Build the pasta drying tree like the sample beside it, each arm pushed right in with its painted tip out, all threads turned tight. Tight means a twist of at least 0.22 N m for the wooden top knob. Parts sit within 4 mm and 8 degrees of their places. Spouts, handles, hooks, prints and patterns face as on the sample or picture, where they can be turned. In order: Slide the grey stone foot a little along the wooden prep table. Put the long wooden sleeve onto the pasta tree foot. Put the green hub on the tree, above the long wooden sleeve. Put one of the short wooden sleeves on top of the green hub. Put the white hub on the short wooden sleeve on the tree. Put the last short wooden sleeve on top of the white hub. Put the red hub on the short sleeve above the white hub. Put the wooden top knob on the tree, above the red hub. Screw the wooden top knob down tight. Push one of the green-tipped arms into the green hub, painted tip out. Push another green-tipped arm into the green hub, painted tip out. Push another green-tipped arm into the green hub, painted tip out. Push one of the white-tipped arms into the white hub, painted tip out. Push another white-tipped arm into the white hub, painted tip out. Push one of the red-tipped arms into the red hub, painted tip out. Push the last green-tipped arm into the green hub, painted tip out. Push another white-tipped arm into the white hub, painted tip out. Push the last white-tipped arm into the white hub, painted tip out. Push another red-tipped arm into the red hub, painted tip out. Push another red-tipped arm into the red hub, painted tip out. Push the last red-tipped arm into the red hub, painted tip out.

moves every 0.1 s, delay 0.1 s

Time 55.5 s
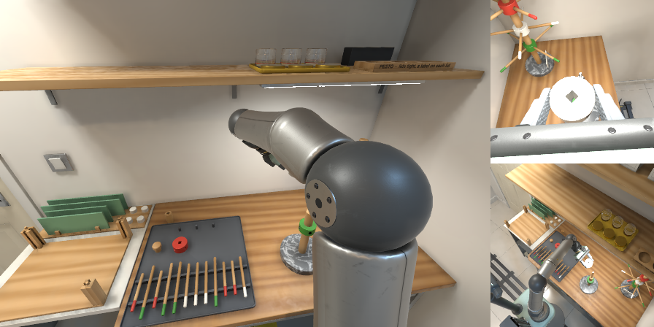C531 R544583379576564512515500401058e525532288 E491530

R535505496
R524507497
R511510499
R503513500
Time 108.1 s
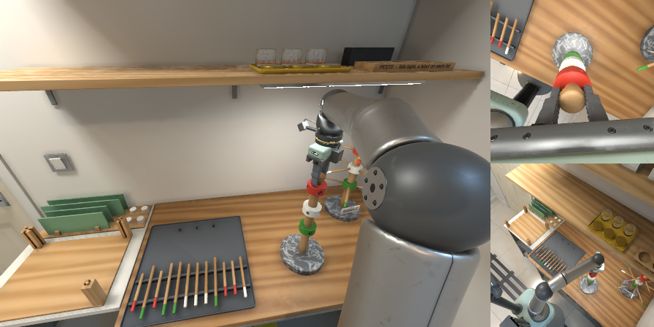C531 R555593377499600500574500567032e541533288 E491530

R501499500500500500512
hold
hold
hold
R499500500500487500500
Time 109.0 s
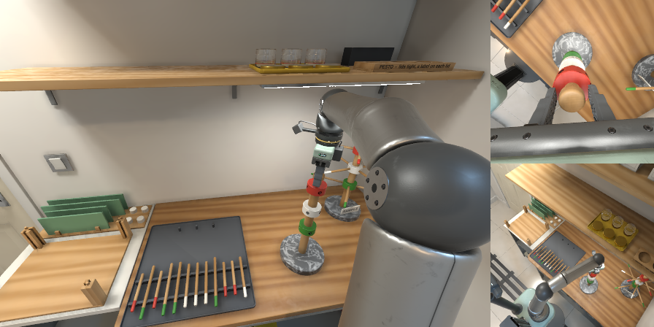C531 R555593377500600500528500596044e542533287 E491530

R500500500500447500500
R499500500500447500500
R500500500500446500500
R500500500500446500500
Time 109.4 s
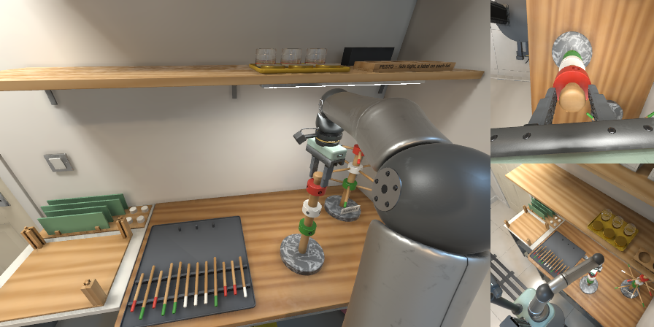C531 R555593377500600500448500586044e544533287 E491530

R500500500500447500500
R500500500500447500500
R500500500500446500500e507501500
R500500500500446500500
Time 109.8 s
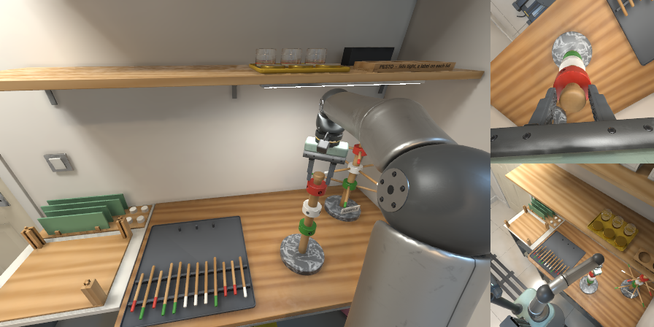C531 R555592377500600500402500520044e546533287 E491530

R501501500500447500500
R500500500500447500500
R500500500500447500500
R500500500500447500500
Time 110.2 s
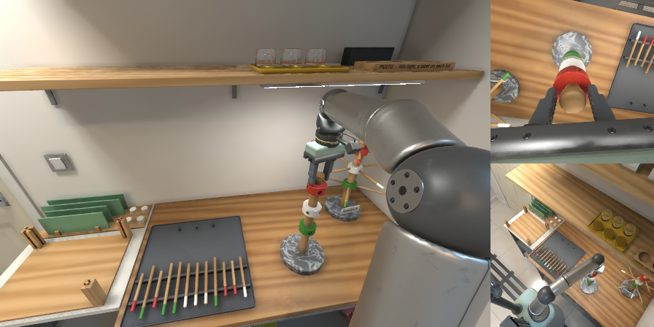C531 R555593377500600500413500450044e547533287 E491530

R500500500500446500500e508501499
R500500500501446500500
R500500500501447500500
R499500500500447500500
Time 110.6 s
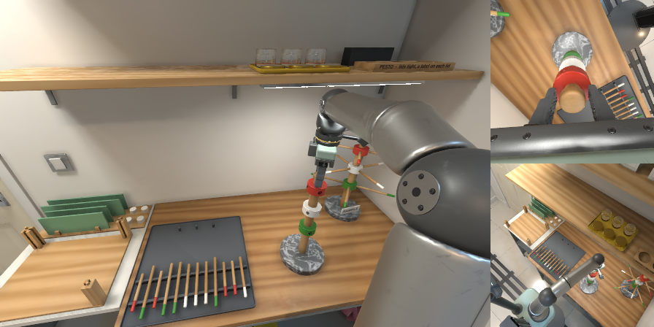C531 R555593377499600500478500402044e550534287 E491530

R500500500500446500500
R501500500500446500500e511503499
R500500500500447500500
R500500500501460500500
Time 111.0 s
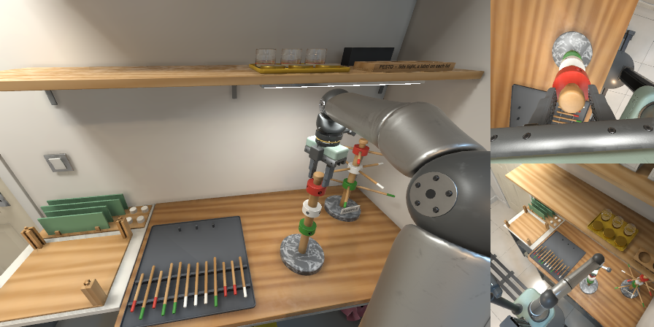C531 R555593377499600500557500418044e554535287 E491530

R500500500501481500500
hold
hold
R500500500500500500460
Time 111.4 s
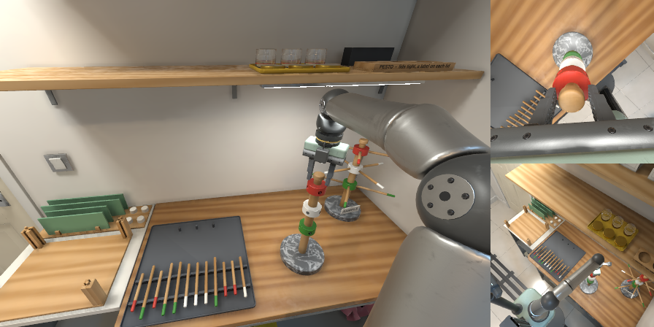C531 R555593377499600500583501444044e556535286 E491530

R500500500500500500460
R500500500500501500468
hold
R500500499500500500500
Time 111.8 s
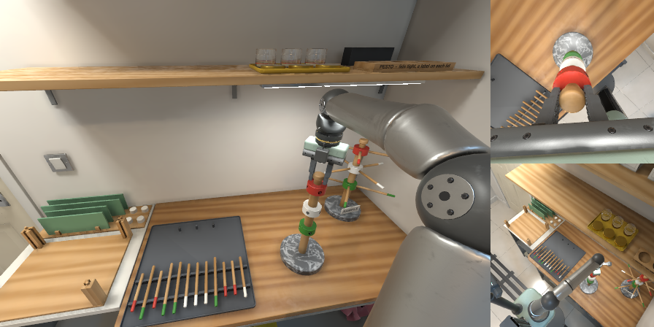C531 R555593377500600500583501444032e556535286 E491530

hold
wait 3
R501500499500521500500
R501501499499543500500
R500501499499550500500
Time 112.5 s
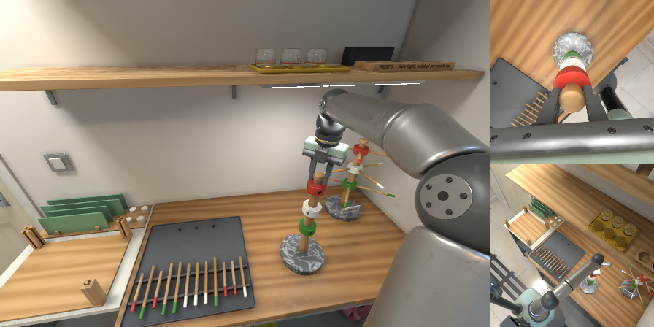C531 R555593377500600501575501434032e555535286 E491530

R500501499500550500500
R500501500499551500500
R500501500499551500500
R500501500499550500500e497499500
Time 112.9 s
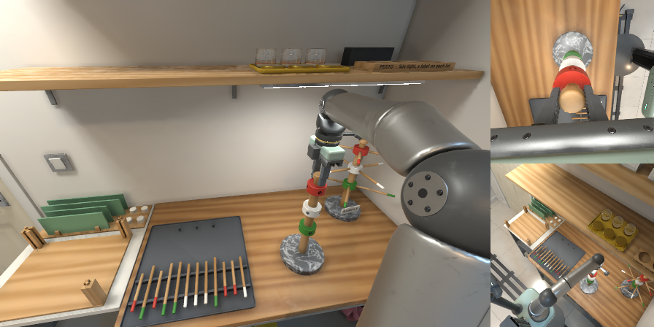C531 R555593377500600501498501400032e550534287 E491530

R500501500499550500500
R500501500499550500500
R500501500499550500500
R500501500499550501500
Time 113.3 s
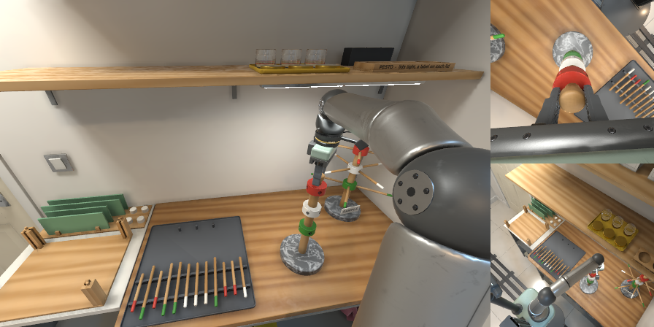C531 R555593377500600501436501423032e548533287 E491530

R500501500500550501500
R500501500500550501500
R500501500499550501500
R501501500499550501500
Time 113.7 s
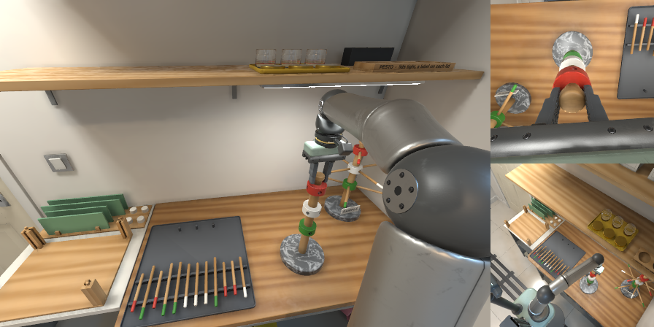C531 R555593377500600501400500499032e545533287 E491530

R501501500500550501500
R501501500500550500500e499501499
R501501500500550500500
R501501500500551501500
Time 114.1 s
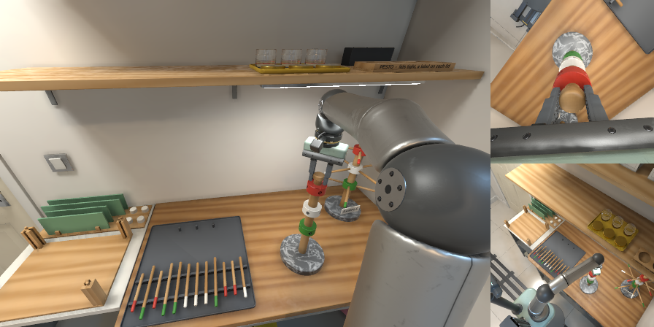C531 R555593377500600500422500562032e544533287 E491530

R501501500500551500500
R501501500500550500500
R501501500500550500500
R501501500500550500500
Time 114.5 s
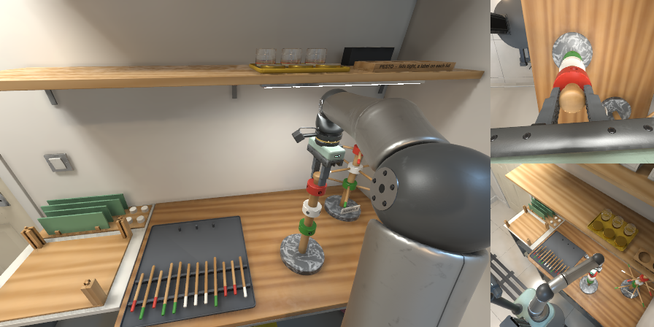C531 R555593377500600500487500599032e543533288 E491530

R501501500500549500500
R501501500500542500500
R500501500500534500500
R500500500500524500500
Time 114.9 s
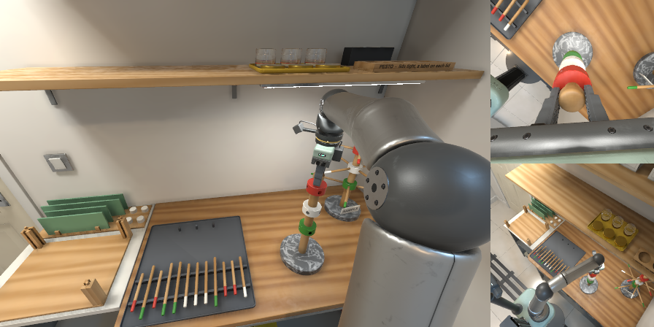C531 R555593377499600500554500584033e541533288 E491530

R500500500500515500500
R500500500500508500500
hold
hold
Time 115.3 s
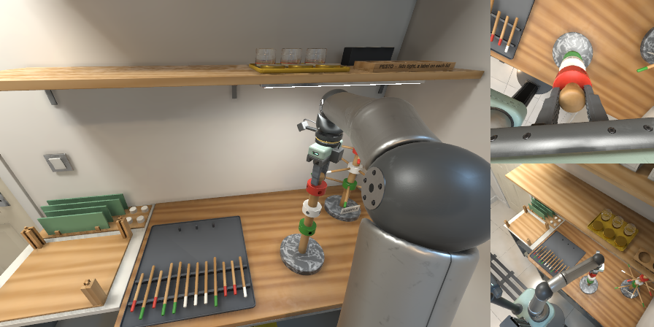C531 R555593377499600500573500568032e541533288 E491530

R500500500500501500523
hold
hold
hold
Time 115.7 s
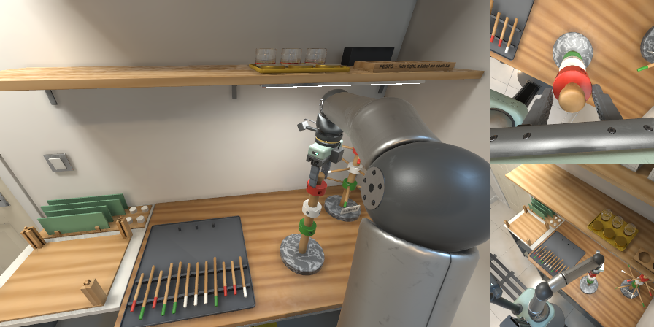C531 R555593377499600500573500568055e541533288 E491530

hold
hold
R500488500
R500476499
R495474495
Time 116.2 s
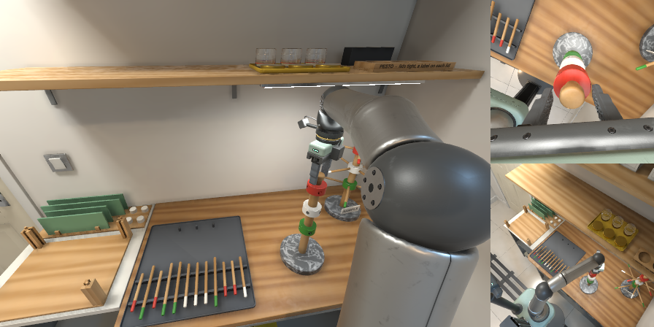C531 R555588377499600500574500568055e541533288 E491530

R488478490500498500468
R473485481500492500500
R460492474501485500500
R455504473501478500500
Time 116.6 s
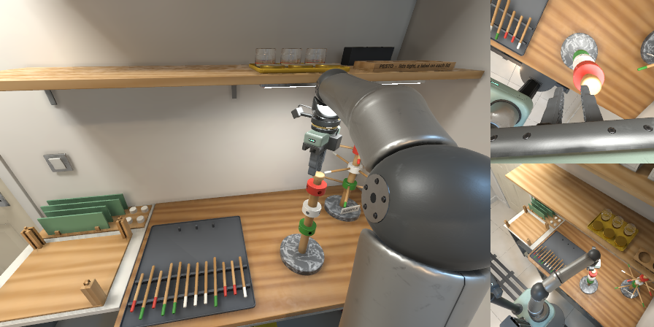C531 R546581371499600500568500574023e538531283 E491530

R457517478501472499500
R462527483501469499500
R465530485501468500500
R467533488501467500500
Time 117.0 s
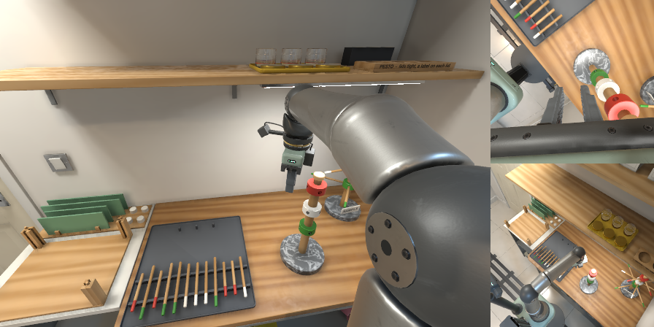C531 R526591361500600503524498597023e531528269 E491530

R468535491501467500500
R470537492501468499500
R471537492501468499500
R471538492501467499500
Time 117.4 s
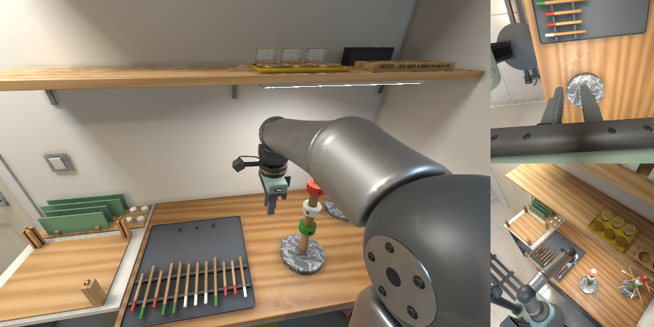C531 R512607357500600504473496596023e529528268 E491530

R472538493501468499500
R472538494501468499500
R473538494502467499500
R473539494502468499500
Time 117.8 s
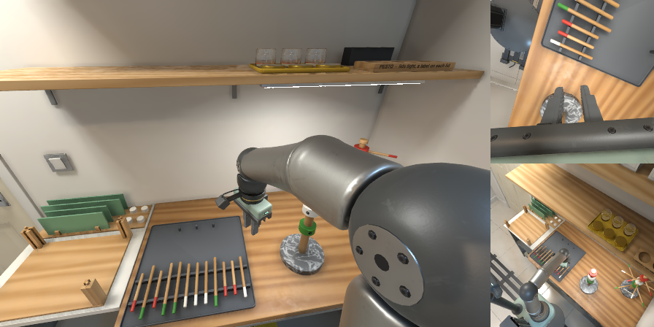C531 R501623354500600505434496575023e529529271 E491530

R472539494501468499500e502504525
R472539494501468498500
R473539494502468498500
R471540493502468498500
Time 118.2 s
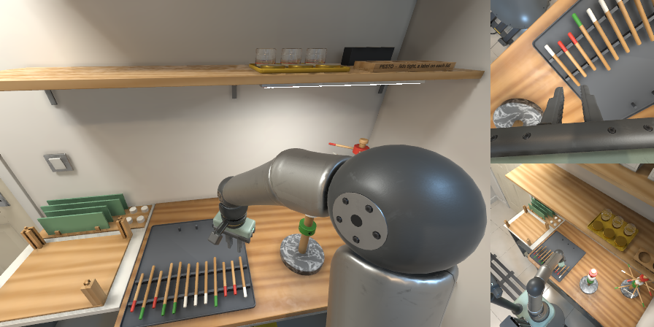C531 R489640351499600507406497534023e529531282 E491530

R471542494501470498500
R472545494501475498500
R475547494501481499500
R483540497501489500500
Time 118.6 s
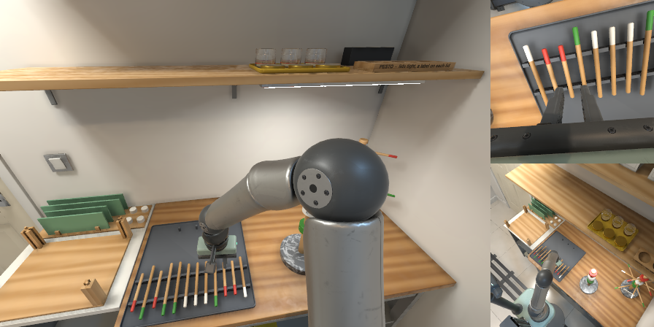C531 R475663348499600508401500489023e523539303 E491530

R492528500501496500500
R497514500
R499504500500500500500
hold
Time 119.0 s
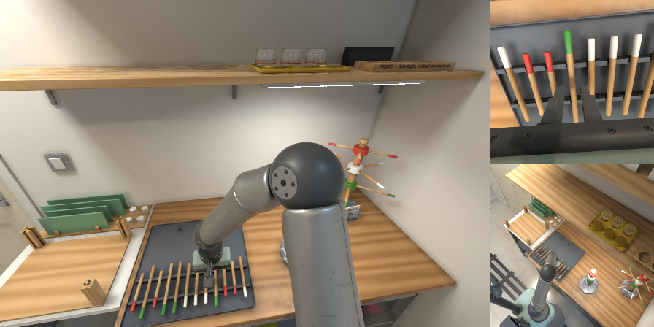C531 R473671348499600509401500485023e519542309 E491530

hold
hold
R500510501
R500520503
R500523503
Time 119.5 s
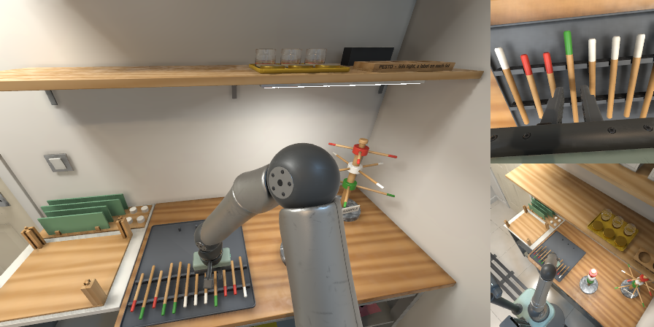C531 R473674348499600509401500485023e519543310 E491530

R500519502
R500511501
hold
hold
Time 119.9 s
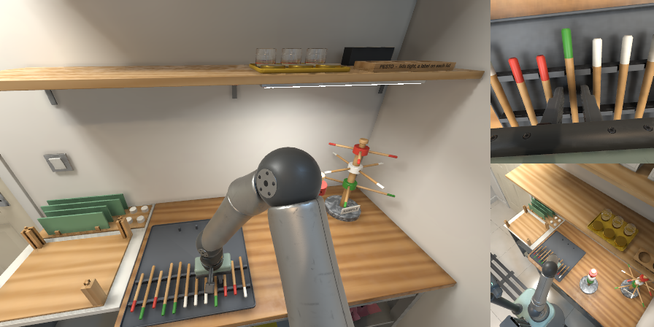C531 R473680349499600509401500485023e515547315 E491530

R500500500500500500477
hold
hold
hold
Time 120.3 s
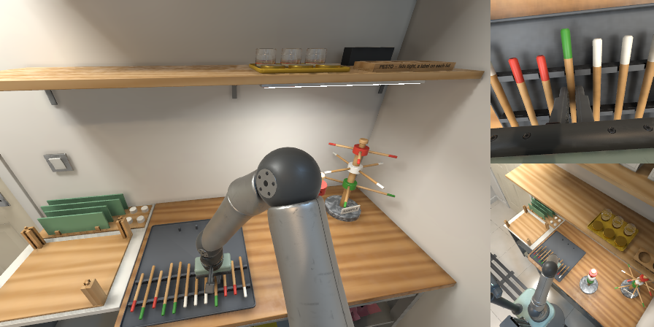C531 R473680349499600509401500485009e515547315 E491530

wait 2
R500490500e509496497
R503479501
R515473505500499500500
R527471508500496500500
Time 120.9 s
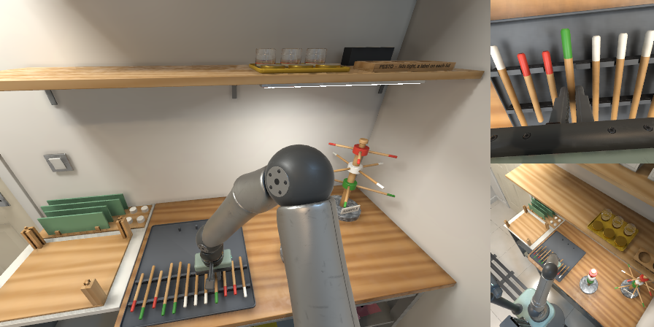C531 R474674350499600509401500485009e518545313 E491530

R541469506499492500500
R551469502499487500500
R557474499499482499500
R559479495499478499500
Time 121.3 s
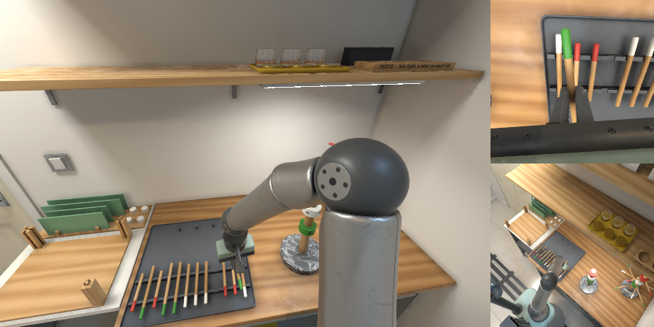C531 R493661352497600508405500469009e533537301 E491530

R560484492499477499500
R561488490499476499500
R562492490499476499500e516494473
R563495491499476500500
